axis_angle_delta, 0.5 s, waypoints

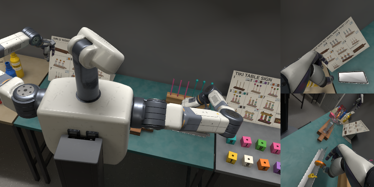R 455 -433 125, 0 0 -100, 13 99 0, 10, tips 15 29 124, 15 65 125, 6 44 74, -10 41 66, -22 39 60. L 622 361 313, 0 0 -100, -99 17 0, 27, tips 15 -18 124, 15 -76 126, 7 -44 74, -10 -40 66, -21 -39 59. Base. Camera -561 -174 1281, 71 1 -71, 8 -99 7

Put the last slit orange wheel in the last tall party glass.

right position: 0.1 0.0 -2.7; rotation: 0.35 -0.94 0.02 0.1; gripper: 0.9; thumb: 0.0 0.0 0.0; index: 0.0 0.0 0.0; middle: 0.0 0.0 0.0; ring: 0.0 0.0 0.0; little: 0.0 0.0 0.0
left position: 0.0 0.0 0.0; gripper: 2.7; thumb: 0.0 0.0 0.0; index: 0.0 -0.1 0.0; middle: 0.0 0.0 -0.1; ring: 0.0 0.0 0.0; little: 0.0 0.0 0.0
